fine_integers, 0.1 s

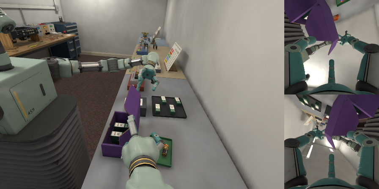R 561 -155 235, -12 93 -36, -99 -7 13, 92, tips 0 -54 147, 46 27 146, -47 27 147. L 569 178 235, -17 -92 -35, 98 -13 -13, 92, tips 0 54 147, 47 -27 146, -46 -27 147. Base. Camera 564 -460 576, 0 85 -53, 100 5 7
56097,-15489,23462,-15012,15209,11696,9151,0,-5425,14690,4628,2654,14635,-4655,2670,14660,56928,17780,23473,15515,14904,-12077,9181,0,5446,14655,4663,-2704,14634,-4629,-2651,14669,0,0,0

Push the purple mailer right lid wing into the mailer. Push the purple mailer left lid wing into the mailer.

55222,-12458,22462,-15402,15400,11283,9227,0,-5457,14674,4641,2684,14602,-4697,2644,14623,56165,14713,22475,16095,14852,-11738,9183,0,5438,14659,4642,-2679,14713,-4662,-2665,14669,4,20,2
